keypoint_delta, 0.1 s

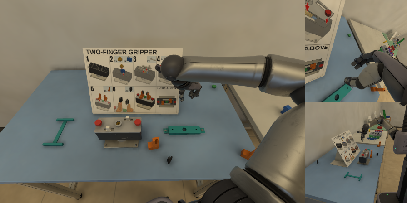R 136 393 368, 0 100 0, 89 0 45, 31, tips 13 17 105, 20 61 105, 5 62 106, -8 34 55. Base. Head -20 49. Camera 539, 0 75 66, 100 0 0

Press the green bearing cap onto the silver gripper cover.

R499500500497500498505500502t499500500i501501500m500500500r500500499 B498464500
